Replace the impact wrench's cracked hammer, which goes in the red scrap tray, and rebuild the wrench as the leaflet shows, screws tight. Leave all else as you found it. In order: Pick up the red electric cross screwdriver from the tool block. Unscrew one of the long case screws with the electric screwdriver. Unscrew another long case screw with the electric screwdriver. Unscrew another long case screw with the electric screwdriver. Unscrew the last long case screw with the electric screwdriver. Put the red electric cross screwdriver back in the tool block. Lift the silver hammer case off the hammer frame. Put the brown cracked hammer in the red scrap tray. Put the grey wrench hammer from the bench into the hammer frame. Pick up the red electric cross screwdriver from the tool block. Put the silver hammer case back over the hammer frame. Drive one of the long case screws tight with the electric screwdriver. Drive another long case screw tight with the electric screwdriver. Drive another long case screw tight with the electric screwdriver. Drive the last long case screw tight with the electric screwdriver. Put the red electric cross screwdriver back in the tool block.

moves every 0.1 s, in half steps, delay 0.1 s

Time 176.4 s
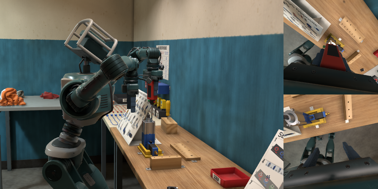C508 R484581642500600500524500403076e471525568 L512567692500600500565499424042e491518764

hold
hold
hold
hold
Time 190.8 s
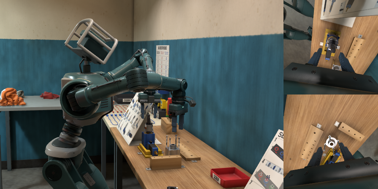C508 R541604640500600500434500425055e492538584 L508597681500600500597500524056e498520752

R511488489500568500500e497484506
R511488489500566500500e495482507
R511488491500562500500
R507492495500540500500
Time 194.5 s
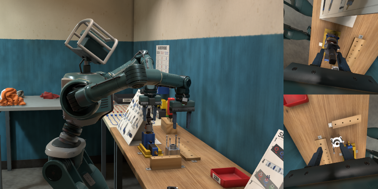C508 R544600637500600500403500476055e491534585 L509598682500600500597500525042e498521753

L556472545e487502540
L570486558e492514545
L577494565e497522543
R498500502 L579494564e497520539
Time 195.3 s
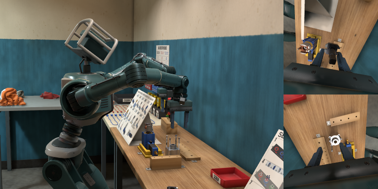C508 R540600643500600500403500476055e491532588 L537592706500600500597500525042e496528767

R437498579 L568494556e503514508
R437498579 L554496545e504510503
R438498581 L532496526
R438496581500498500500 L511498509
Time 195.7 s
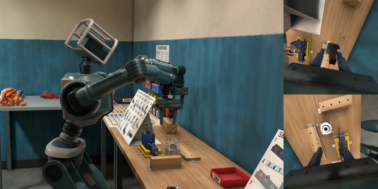C508 R526600659500600500403500476055e492528596 L550591717500600500597500525042e497531769

R438496581
R439498578
R446500569
R457498556
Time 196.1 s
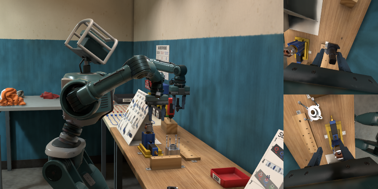C508 R513600676500600499403500476055e494525607 L551591717500600500597500525042e497531769

R474498534
hold
hold
hold
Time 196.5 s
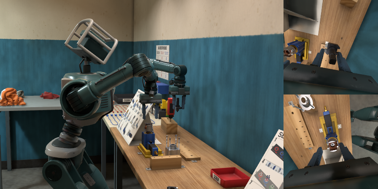C508 R509599682500600499403500476055e494525610 L551591717500600500597500525042e497531768

hold
R494522499e500502502
R490544497500502500500e504508503
R492554499e511516507
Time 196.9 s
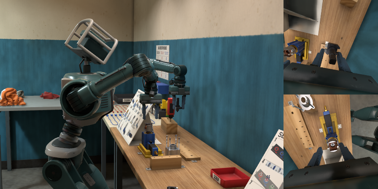C508 R508602681500600499403500476055e494525611 L551591717500600500597500525042e497531768

R498550500e513518506
R500542500e509516507
R500528500
R500514500
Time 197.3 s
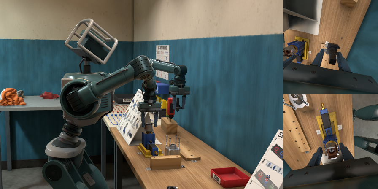C508 R508612681500600499403500476055e496529612 L551591717500600500597500525042e497531768

hold
hold
R500500500502500500460
R500500500500500500460
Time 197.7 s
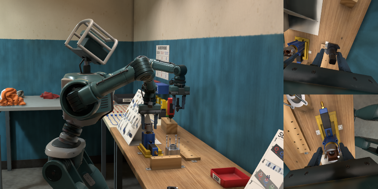C508 R508613681500600500403500476055e496529612 L551591717500600500597500525042e497531768

R500500500500500500460
R500500500500500500460
R500500500500500500490
R500500500500500500490
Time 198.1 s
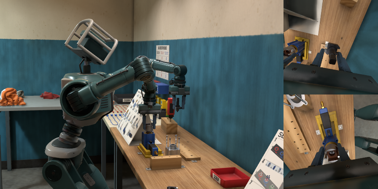C508 R508613681500600500403500476042e496529612 L551591717500600500597500525042e497531768

R500500500500500500490
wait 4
R500492500
R500484500
R500474500
R500470500
R500464500
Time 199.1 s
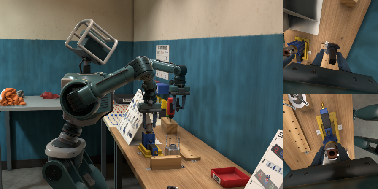C508 R508609681500600500403500476042e495527611 L551591717500600500597500525042e497531768

R501462496
R516462480498496498500
R533466457494490497500
R552478435489484495500
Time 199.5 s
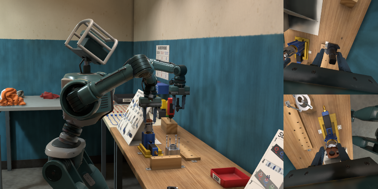C508 R510602678501600499403500475042e493525607 L551591717500600500597500525042e497531768

R566492419487478494500
R571500410485478494500e493504459
R571500410485478494500e491504461
R569498410485478494500e491506463
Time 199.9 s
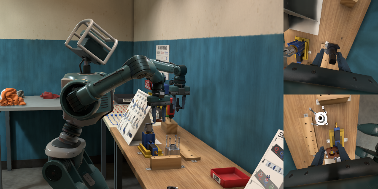C508 R524600662505599490408501460042e492526599 L551591717500600500597500525042e497531768

R569500412487476494500e493510465
R571500412487476492500
R571502412487478492500
R571506412485478492500
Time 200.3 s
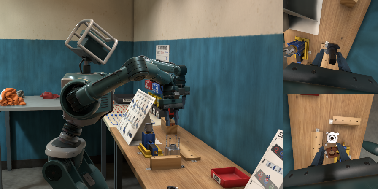C508 R541600641514597482417501444042e491529591 L551591717500600500597500525042e497531769

R571510412485478492500
R572516414489478491500
R570522416491478489500
R568530417490476487500
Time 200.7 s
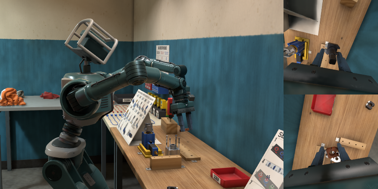C508 R554603626522595477426500432042e490534586 L551591717500600500597500525042e497531769

R568534419490476487500e497524476
R570534418490478487500
R570534420490478487500
R568534421490478487500
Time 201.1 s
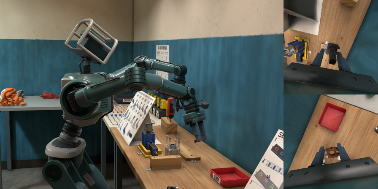C508 R569610609534591475439501421042e491540581 L551591717500600500597500525042e497531769

R568534421492476487500
R568534421492476485500
R567534423492478485500
R560530432493480489500
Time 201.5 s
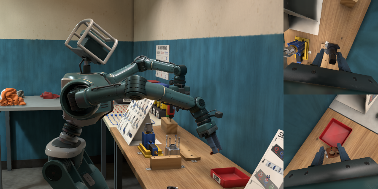C508 R583617592546586476453501412042e492549578 L551591717500600500597500525042e497531769

R549524445493484491500
R530514470495490493500
R511504493499496496500
hold
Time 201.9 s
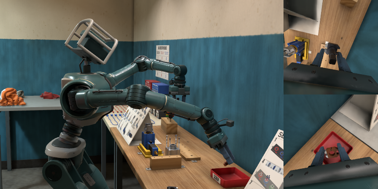C508 R592621582553582477462499408042e493554578 L551591717500600500597500525042e497531768

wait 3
R500498502
hold
R500498502
hold
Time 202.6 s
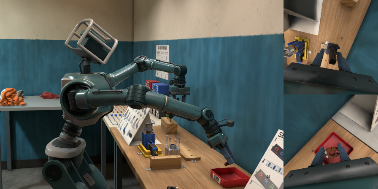C508 R592621583553582478462500408042e493554578 L551591717500600500597500525042e497531768

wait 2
R502524498
R503550494
R503564494
R501560496
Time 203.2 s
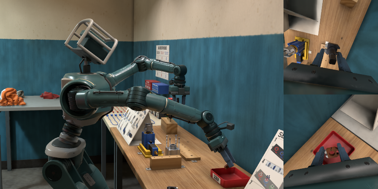C508 R593628582553582478462500408042e494559580 L551591717500600500597500525042e497531768

R500548498
R500536500500500500510
R500518500
hold
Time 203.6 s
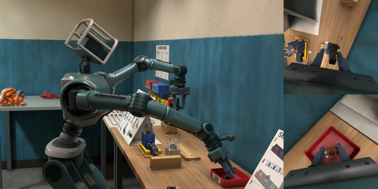C508 R593637582553582478462500408048e495564581 L551591717500600500597500525042e497531768

hold
hold
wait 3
R499500496
hold
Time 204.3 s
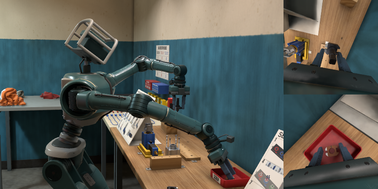C508 R593637582553582478462500408052e495564581 L551591717500600500597500525042e497531768

R500500498
hold
hold
R500482500
R500464500
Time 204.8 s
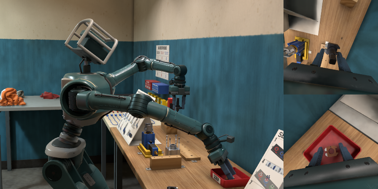C508 R593636582553582478462500408052e495563581 L551591717500600500597500525042e497531768

R500452500
R496456501500502500504
R483460494504510501500e488464487
R464468484509520505500e481468476
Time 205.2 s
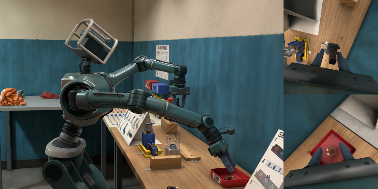C508 R590626581551583477457501410056e493557579 L551591717500600500597500525042e497531768

R440482473515534508500e467478460
R423498466520544512500e459492451
R415504463522548511500e459492451
R413506463522548513500e458490455
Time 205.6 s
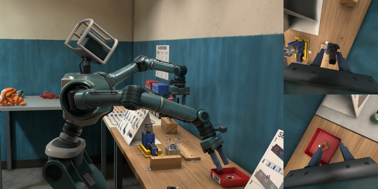C508 R575625574537589475432509427056e486554569 L551591717500600500597500525042e497531768

R413506465524550513500e454488457
R413508465524550513500
R413506465522550513500
R413506465522548513500
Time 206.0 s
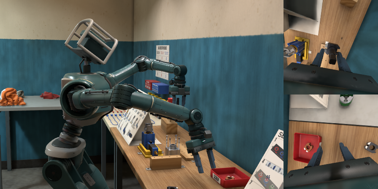C508 R557626566521596480410511458056e477552560 L551591717500600500597500525042e497531769

R413506465522548511500
R413506467522550511500
R413504467522550513500
R415504469522548513500
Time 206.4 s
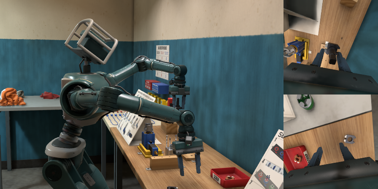C508 R539627559507599491400506494056e465554552 L551591717500600500597500525042e497531769

R424504471522544511500
R434504476517538510500
R462502485511522507500
R485500494
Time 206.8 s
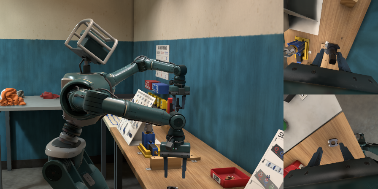C508 R528628554500600500401500516056e455556547 L551591717500600500597500525042e497531768

hold
hold
hold
R498524496
R495548493
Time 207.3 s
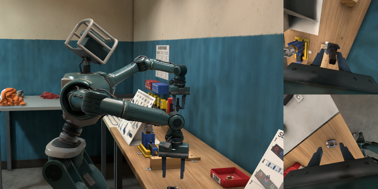C508 R528628554500600500401500516056e455556547 L551591717500600500597500525042e497531768

R495558493
R499552496
R500542498
R500530500
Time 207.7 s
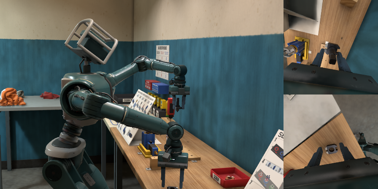C508 R527639553500600500401500516056e456560547 L551591717500600500597500525042e497531768

R500516500
hold
hold
R500500500500502500460
